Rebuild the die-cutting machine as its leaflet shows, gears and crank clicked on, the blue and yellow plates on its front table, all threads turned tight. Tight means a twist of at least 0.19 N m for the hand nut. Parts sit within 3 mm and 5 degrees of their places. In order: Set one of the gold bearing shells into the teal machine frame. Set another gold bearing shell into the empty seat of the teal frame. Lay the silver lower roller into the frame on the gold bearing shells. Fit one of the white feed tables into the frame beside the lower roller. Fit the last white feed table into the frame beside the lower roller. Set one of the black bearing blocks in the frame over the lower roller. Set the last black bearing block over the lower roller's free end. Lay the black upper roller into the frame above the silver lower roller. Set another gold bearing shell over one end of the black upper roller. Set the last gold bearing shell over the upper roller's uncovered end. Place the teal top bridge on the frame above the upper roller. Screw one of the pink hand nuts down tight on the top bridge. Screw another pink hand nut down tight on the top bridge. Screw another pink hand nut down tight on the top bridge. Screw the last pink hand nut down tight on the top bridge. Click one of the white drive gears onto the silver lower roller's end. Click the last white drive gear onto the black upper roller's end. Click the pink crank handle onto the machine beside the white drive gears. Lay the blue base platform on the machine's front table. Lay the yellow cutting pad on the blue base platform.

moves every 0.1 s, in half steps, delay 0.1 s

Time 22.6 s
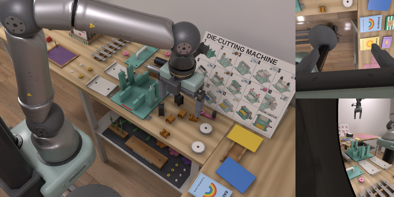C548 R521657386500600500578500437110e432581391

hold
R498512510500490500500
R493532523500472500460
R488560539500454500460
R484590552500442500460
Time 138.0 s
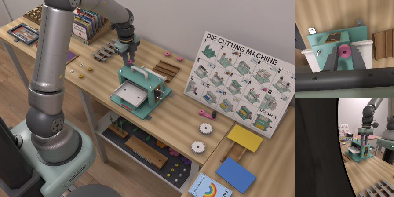C548 R474710496500600501582499557026e440594435

R501500498500612500500e469500519
R501500498500612500500
R501500498500612500500
R501500498500612500500
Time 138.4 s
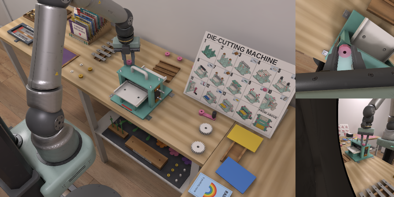C548 R474711496501600501597499475026e433594439

R501500498500612500500
R501500498500612500500
R501500498500612500500
R501500498500612500500
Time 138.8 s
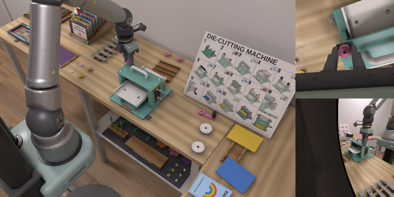C548 R473711496501600500544499410026e428595442

R501500498500612500500
R501500498500610500500e468512520
R501500498500612500500
R501500498500612500500
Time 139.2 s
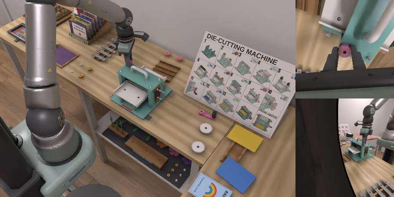C548 R473711496501600499460499408026e421597447

R501500498500612500500
R501500498500612500500
R501500498500612500500
R501500498500612500500e463522527
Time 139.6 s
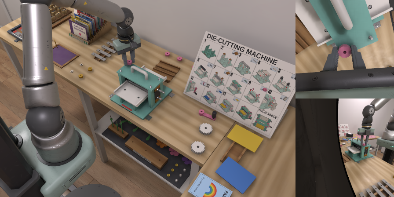C548 R474711496499600499405499470026e415601451

R501500498498612499500
R501500498498612499500
R501498498498612499500
R501498498498604499500
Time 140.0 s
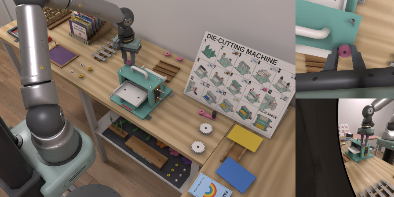C548 R474711496499600500415499553026e407606457

R501498498498562499500
R501498498498520499500
hold
hold
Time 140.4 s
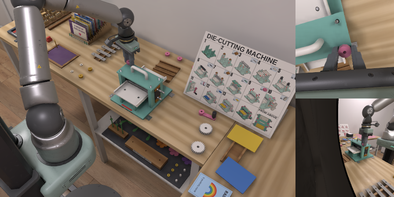C548 R474711496499600500434499575026e405608459

R500500500500500500500
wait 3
R500500500500450500510
R500500500500400500507
R499500497500384500500
R499500497500384500500
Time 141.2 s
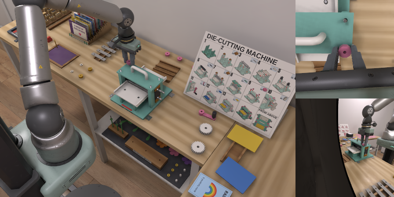C548 R474711496499600499406499535026e410604455

R499500497500384500500
R499500497500384500500
R501500498500384500500
R500500500500384500500
